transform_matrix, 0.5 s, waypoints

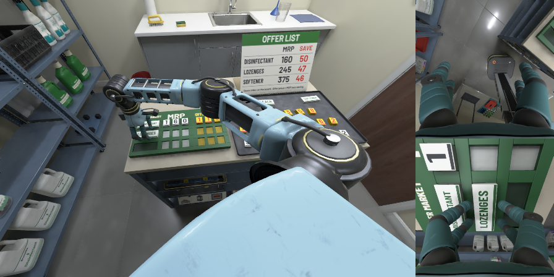R 576 -78 44, 0 0 -100, -84 55 0, 44, tips 19 -30 131, 19 30 131, -19 30 130, -19 -30 131. L 472 273 277, 0 0 -100, 0 -100 0, 112, tips 19 66 131, 19 -66 131, -19 -66 131, -19 66 131. Base. Head -40 54. Camera 111 -46 528, 44 -38 -81, -64 -77 0
right matrix: -0.550 -0.835 0.001 0.576 -0.835 0.550 -0.004 -0.078 0.003 -0.004 -1.000 0.044; gripper: 0.044; thumb: 0.019 -0.030 0.131; index: 0.019 0.030 0.131; middle: -0.019 0.030 0.130; ring: -0.019 -0.030 0.131
left matrix: 1.000 0.000 -0.002 0.472 0.000 -1.000 -0.002 0.273 -0.002 0.002 -1.000 0.277; gripper: 0.112; thumb: 0.019 0.066 0.131; index: 0.019 -0.066 0.131; middle: -0.019 -0.066 0.131; ring: -0.019 0.066 0.131
base: 0.000 0.000 0.000
head: -0.698 0.948

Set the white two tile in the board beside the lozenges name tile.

right matrix: -0.550 -0.835 0.001 0.576 -0.835 0.550 -0.005 -0.078 0.004 -0.004 -1.000 0.075; gripper: 0.045; thumb: 0.019 -0.031 0.131; middle: -0.019 0.031 0.130; ring: -0.019 -0.031 0.131
